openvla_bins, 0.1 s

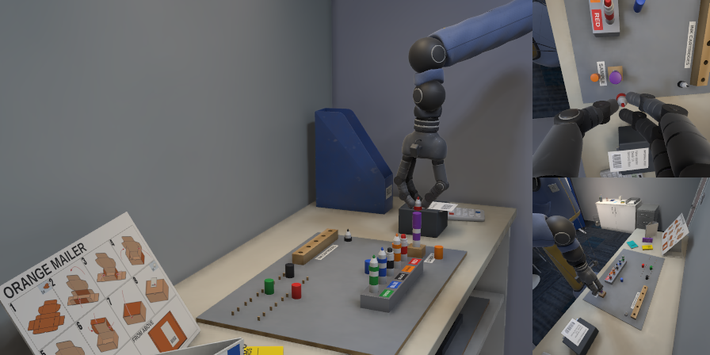R 387 56 1737, -3 97 25, -82 -17 55, 4, tips 0 -15 176, 15 16 178, -15 7 176. Base. Camera 603, -3 -97 -23

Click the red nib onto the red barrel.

125 123 119 128 125 127 0 128 128 128 128 128 128 128 128 128 128 128 128
